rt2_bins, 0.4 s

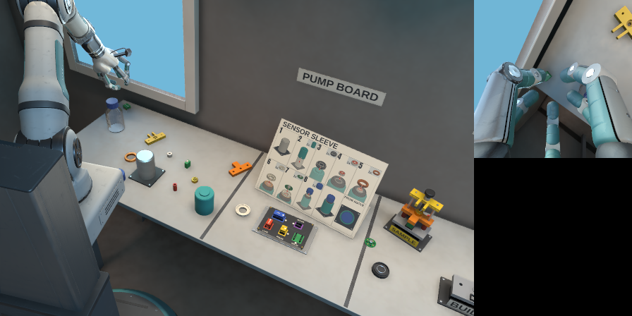R 723 166 947, 37 -25 -90, -67 59 -44, 42, tips 0 -29 147, 28 -9 147, 17 23 147, -17 23 147, -28 -9 147. Base. Camera -483 -491 1754, 74 11 -67, 21 -98 6

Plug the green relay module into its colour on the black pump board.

0 155 172 83 115 126 149 188 128 128 128 128 128 128 128 128 128 128 128 128 128 128 128 128 128 128
